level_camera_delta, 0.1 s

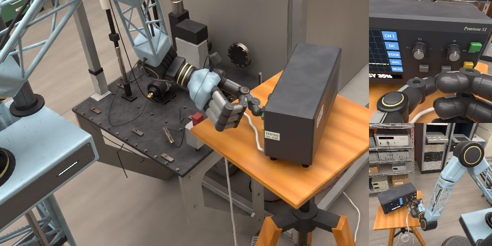R 79 767 941, 84 38 -39, -42 0 -91, 0, tips 0 0 176, 30 14 132, 0 15 132, -30 14 132. Camera 854, -8 64 76, 99 12 0

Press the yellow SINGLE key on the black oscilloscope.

R484495472500500500500t500500499i500500500m500500500r500500500
